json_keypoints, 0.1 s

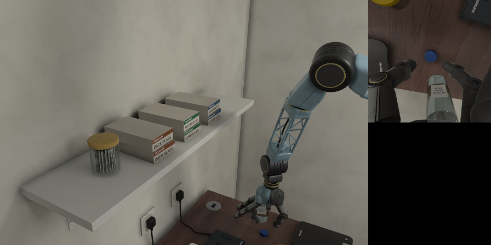R 678 139 78, 0 1 -100, 90 44 0, 54, tips 0 -40 176, 30 125 157, 0 37 178, -30 125 157. Camera 141 1137 982, 67 -64 -39, -69 -72 0
{"arm": {"points": [678.3, 138.1, 198.3, 644.9, 122.8, 78.3, 711.5, 155.2, 78.4], "thumb": [0.0, -40.1, 175.7], "index": [30.3, 124.7, 157.1], "middle": [0.0, 37.2, 178.3], "ring": [-30.3, 124.7, 157.1]}}

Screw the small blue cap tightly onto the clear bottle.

{"arm": {"points": [680.5, 137.6, 174.2, 652.2, 124.7, 54.1, 708.7, 152.2, 54.2], "thumb": [0.0, -34.1, 174.7], "index": [30.3, 121.7, 160.1], "middle": [0.0, 28.2, 176.3], "ring": [-30.3, 121.7, 159.1]}}
